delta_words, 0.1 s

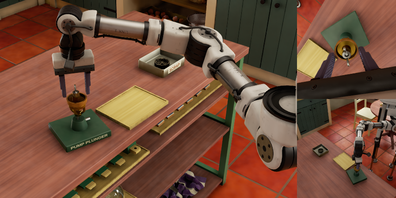R -206 698 1080, -1 100 0, -96 -1 -27, 57. Camera 851, 1 56 83, 100 -1 0

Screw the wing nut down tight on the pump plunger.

R away 1 tipaway 0 close 40
